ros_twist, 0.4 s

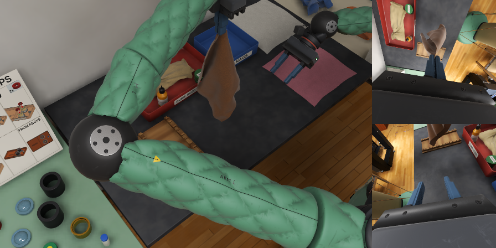R 597 -106 165, 0 82 -57, 100 0 0, 50. L 666 123 433, 0 0 -100, -100 0 0, 2. Base. Camera 106 683 1091, 46 -37 -81, -62 -78 0

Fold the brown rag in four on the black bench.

right_twist: {linear: {x: 0.000, y: 0.000, z: 0.000}, angular: {x: 0.00, y: 0.00, z: 0.00}}
right_gripper: {position: 0.050}
left_twist: {linear: {x: 0.000, y: 0.000, z: 0.000}, angular: {x: 0.00, y: 0.00, z: 0.00}}
left_gripper: {position: 0.000}
cmd_vel: {linear: {x: 0.000, y: 0.000}, angular: {z: 0.000}}
